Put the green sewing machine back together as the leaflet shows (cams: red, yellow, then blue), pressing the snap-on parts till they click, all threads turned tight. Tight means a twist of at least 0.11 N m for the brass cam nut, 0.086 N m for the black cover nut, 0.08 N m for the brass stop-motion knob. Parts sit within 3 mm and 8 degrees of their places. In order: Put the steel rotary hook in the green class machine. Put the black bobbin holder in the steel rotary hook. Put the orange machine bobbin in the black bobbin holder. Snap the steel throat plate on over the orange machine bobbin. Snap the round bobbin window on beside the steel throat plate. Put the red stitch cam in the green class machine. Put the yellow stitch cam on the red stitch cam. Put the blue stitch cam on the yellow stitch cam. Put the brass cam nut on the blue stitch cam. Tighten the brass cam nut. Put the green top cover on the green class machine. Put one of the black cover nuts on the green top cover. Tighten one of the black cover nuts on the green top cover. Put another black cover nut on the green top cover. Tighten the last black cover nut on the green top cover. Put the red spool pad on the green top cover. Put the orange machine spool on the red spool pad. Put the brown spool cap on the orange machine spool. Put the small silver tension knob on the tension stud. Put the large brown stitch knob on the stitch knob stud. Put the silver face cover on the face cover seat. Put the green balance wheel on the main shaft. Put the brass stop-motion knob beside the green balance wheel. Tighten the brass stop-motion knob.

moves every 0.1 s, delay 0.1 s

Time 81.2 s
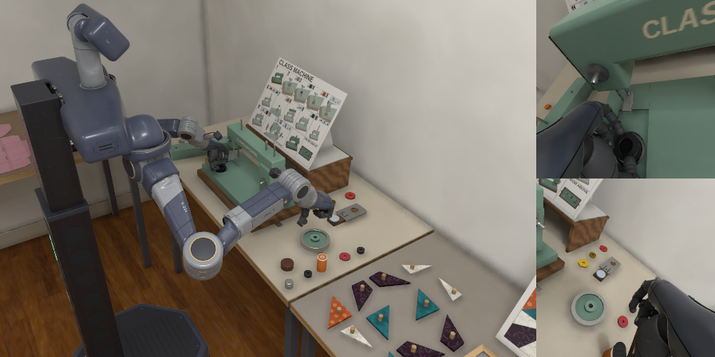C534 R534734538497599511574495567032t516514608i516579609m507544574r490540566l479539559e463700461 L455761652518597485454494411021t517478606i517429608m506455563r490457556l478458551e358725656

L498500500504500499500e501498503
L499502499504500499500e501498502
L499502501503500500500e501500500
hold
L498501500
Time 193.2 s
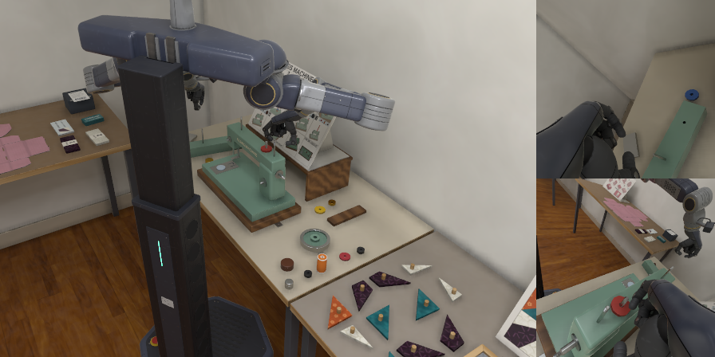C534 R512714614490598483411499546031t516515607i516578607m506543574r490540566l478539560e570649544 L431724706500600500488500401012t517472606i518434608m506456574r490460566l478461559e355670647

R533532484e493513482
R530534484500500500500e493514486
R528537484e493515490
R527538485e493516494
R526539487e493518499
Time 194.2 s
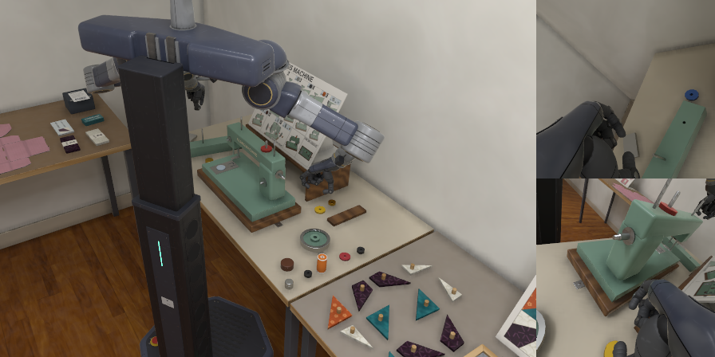C534 R545758602489598482411498546031t516515607i516578607m506543574r490540566l478539560e562670540 L431724706500600500488500401012t517472606i518434608m506456574r490460566l478461559e355670647

R507522506
R504513506500500499500
R501506503
R500501501500500499500
hold
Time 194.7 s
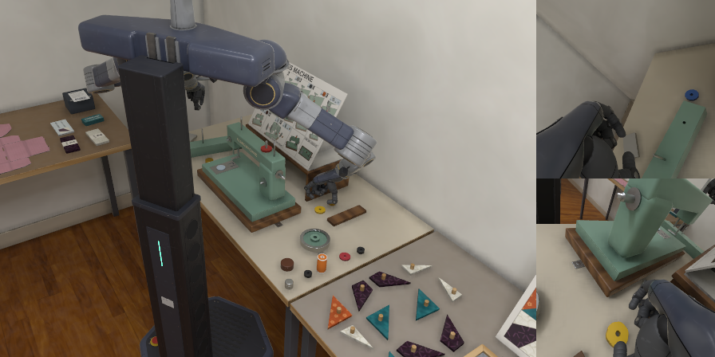C534 R547767604490598481411499545031t516515607i516578607m506543574r490540566l478539560e560674545 L431724706500600500488500401012t517472606i518434608m506456574r490460566l478461559e355670647

hold
R500504499
R500509499e500502507
R499514499
R500518499
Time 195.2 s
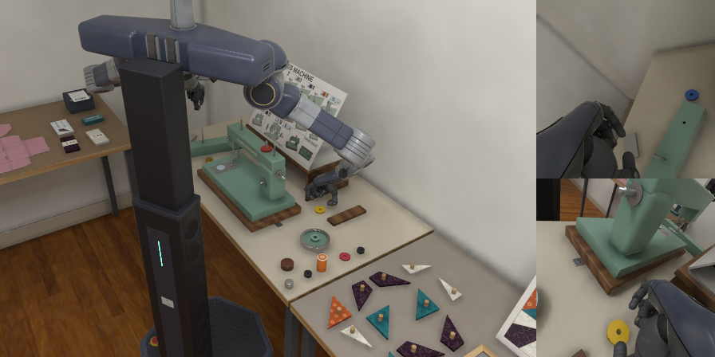C534 R548769604490598481411500545031t516515607i516578607m506543574r490540566l478539560e560675546 L431724706500600500488500401012t517472606i518434608m506456574r490460566l478461559e355670647

R500518499
R500515500
R499510500
R499505499
hold
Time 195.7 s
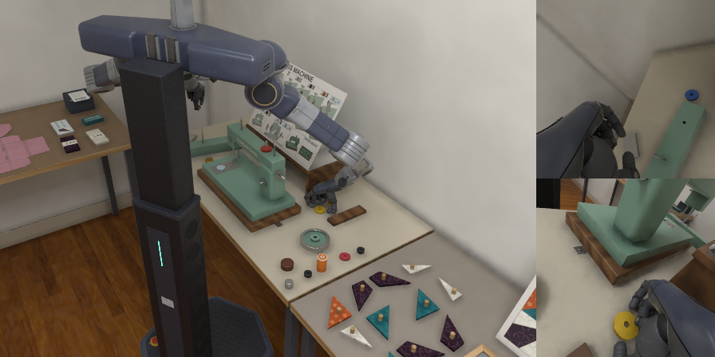C534 R548777605490598481411500545031t516515607i516578607m506543574r490540566l478539560e557680551 L431724706500600500488500401012t517472606i518434608m506456574r490460566l478461559e355670647

hold
R500501499t500503499i500496500
R500502499t500502500i500498500
Rt500504499i500496499m500500497r500500498l501501498
Rt500505499i500496499r500500497l501500497
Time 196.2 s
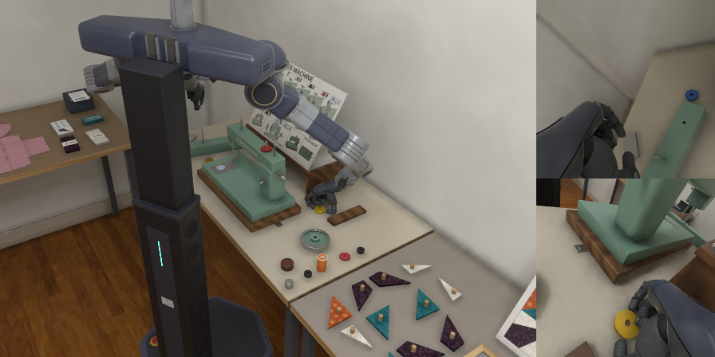C534 R548778604490598481411500545027t516517607i516575607m506543574r490540566l478539560e557680551 L431724706500600500488500401012t517472606i518434608m506456574r490460566l478461559e355670647

Rm500500497r500500497l501500497
Ri500497500m500500497r500500497l500500497
Rt500503500m500500497r500500497
R499500499i500497500m500500497r500500497l500500498
Rm500500497r500500497l501501498
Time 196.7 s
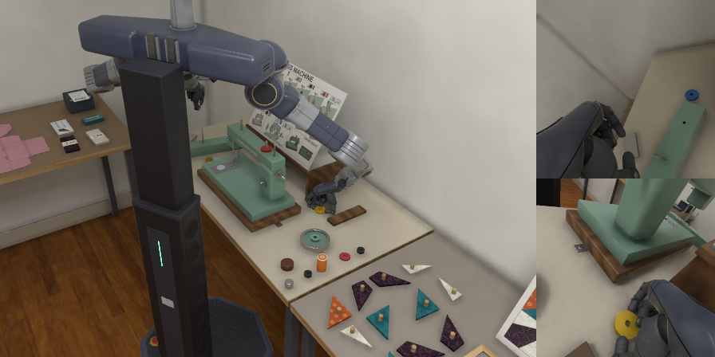C534 R548778604490598481411500545022t516521606i517572607m506544568r490540561l479539555e557680551 L431724706500600500488500401012t517472606i518434608m506456574r490460566l478461559e355670647

Rt501504500i501496500m500500497r500501498l501501498
Rr500501498l500501498
Rm500501498
Ri500496499r500501499l500501499
R499499499
R499497499
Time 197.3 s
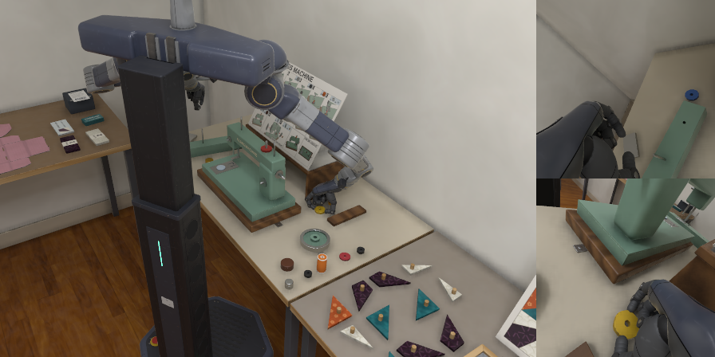C534 R548778605490598481411500545021t517521606i517571608m506544565r490541558l479541553e557680551 L431724706500600500488500401012t517472606i518434608m506456574r490460566l478461559e355670647

R500492498i501497499r499501499
R499488497t499502499i500498499m500500501r499501500l500499501
R495482494501499499500m500500502r500500501e507488487
R492475491502499499500t500502499m500499503r500500502l500499502
R490467489503498499500
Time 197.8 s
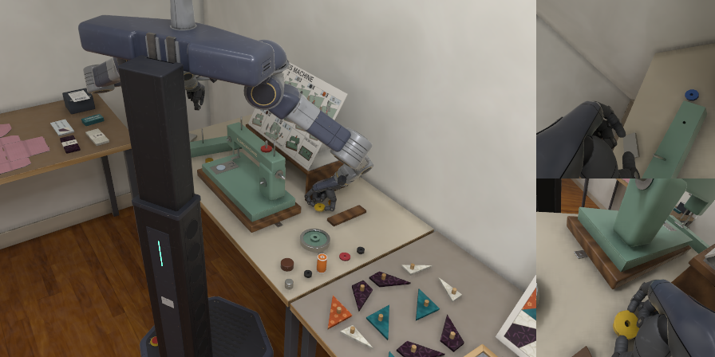C534 R547773603491598482411500545021t516522606i517572607m506544565r490542558l478541553e559677547 L431724706500600500488500401012t517472606i518434608m506456574r490460566l478461559e355670647

R487461489503497499500
R485456492503497499500e508474476
R485453497503497499500e509471483
R484452503502497499500i501497499r500500501
R483453507501496499500t500503499i501496499
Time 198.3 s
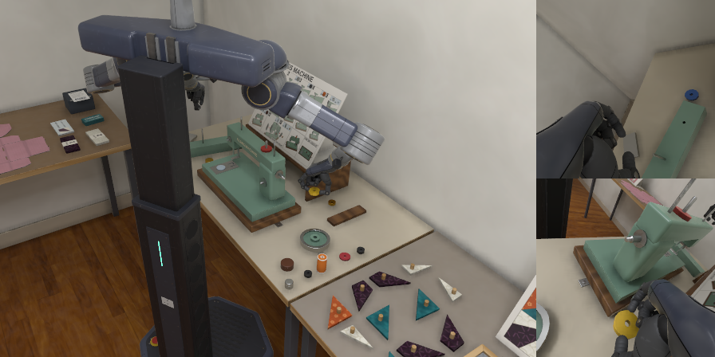C534 R539748600495599488408500540021t517522606i517572607m506544567r490542560l478540554e564661531 L431724706500600500488500401012t517472606i518434608m506456574r490460566l478461559e355669647

R481455510500496500500m500501499r500500499l501500499e510477504
R480456513500496500500t500504499m500501498
R477458515500496500500i500495499r500501498l500501498
R473461516499496501500m500500498
R469464517498496501500r500501499e510485528
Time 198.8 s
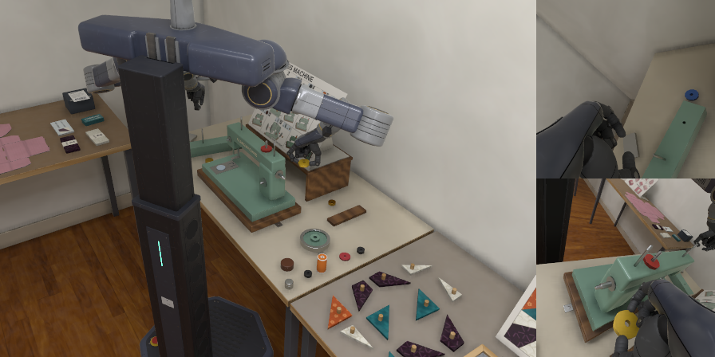C534 R530726606497599488406501533021t517522606i517572607m506545566r490542559l479540553e568652534 L431724706500600500488500401012t517472606i518434608m506456574r490460566l478461559e355670647

R466468517498495501500i501496499e509486534
R462475516497495502500t500503500m500500501e507490537
R459482514497496502500i501497499r500499501l501499501
R461490511497496502500t500502499i500497499m500500502
R466497507498497501500m500500502r500499502l501499502
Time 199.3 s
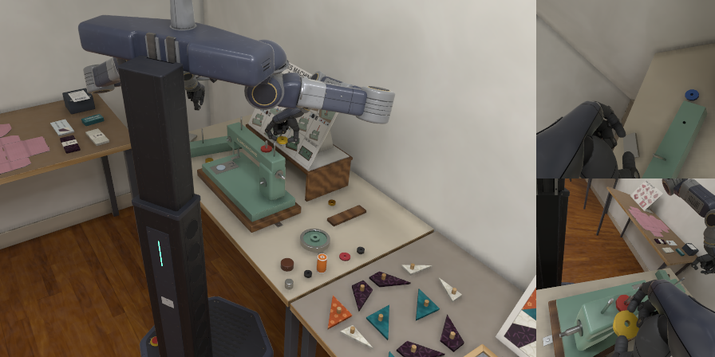C534 R510710615496598483403501525021t516522607i517572608m506544565r490542558l478541553e572646553 L431724706500600500488500401012t517472606i518434608m506456574r490460566l478461559e355670647

R476501503498498501500
R485503499e499501512
R493503498
hold
hold
